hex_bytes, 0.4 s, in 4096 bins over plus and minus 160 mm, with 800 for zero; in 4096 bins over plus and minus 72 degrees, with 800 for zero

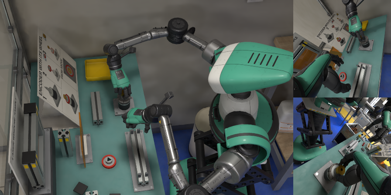R -49 1391 1124, -2 100 0, 47 1 -88, 24, tips 17 27 124, 24 66 125, 6 65 125, -10 43 56, -22 42 51. L 17 1298 878, 0 100 0, 86 0 -51, 68, tips 15 -5 124, 24 -88 126, 6 -89 126, -10 -40 66, -22 -39 60. Base. Camera 1502, 3 78 62, 100 -4 0

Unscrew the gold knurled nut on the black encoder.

7F87F87F48007FF2BCE7A7F881E7F88027F3801800803803800800800800800800800800800800800800493800800800800800800800800800800800800800800800800800800
